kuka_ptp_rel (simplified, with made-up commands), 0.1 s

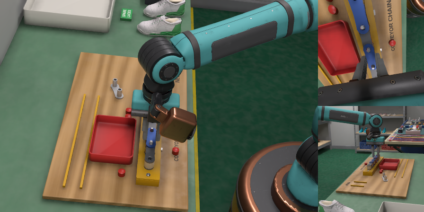R joints -4 6 95 0 79 -64, 718 44 80, 0 0 -100, -92 38 0, 21. Camera 1132 929 972, -33 -70 -63, -93 35 10

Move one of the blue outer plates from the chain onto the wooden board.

PTP_REL {A1 -0.05, A2 -0.10, A3 -0.41, A4 0.00, A5 0.50, A6 0.06}
GRIP(0.0)
